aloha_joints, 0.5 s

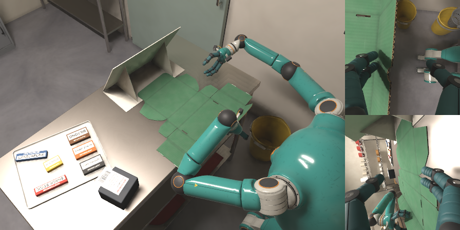R joints 88 58 -37 50 136 -74 103, 700 -201 86, 22 93 -31, -8 -29 -95, 69, tips 0 -44 146, 12 43 146, -12 42 146. L joints 86 43 -35 130 85 -94 98, 371 -6 39, 0 -48 -88, -100 -3 2, 90, tips 0 54 146, 12 -53 147, -12 -54 147. Torso joints 362. Base. Camera 63 755 1158, 41 -45 -79, -74 -67 0
[1.495, 0.759, -0.605, 2.271, 1.486, -1.640, 1.702, 0.72, 0.000, 0.054, 0.146, 0.012, -0.053, 0.147, -0.012, -0.054, 0.147, 1.529, 1.008, -0.638, 0.867, 2.376, -1.291, 1.805, 0.55, 0.000, -0.044, 0.146, 0.012, 0.043, 0.146, -0.012, 0.042, 0.146, 0.362, 0.000, 0.000, 0.000]

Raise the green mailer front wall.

[1.478, 0.786, -0.585, 2.251, 1.503, -1.637, 1.655, 0.72, 0.000, 0.053, 0.146, 0.012, -0.053, 0.147, -0.012, -0.052, 0.147, 1.517, 1.004, -0.636, 0.886, 2.371, -1.273, 1.804, 0.55, 0.000, -0.044, 0.146, 0.012, 0.043, 0.147, -0.012, 0.042, 0.146, 0.362, 0.000, 0.000, 0.000]
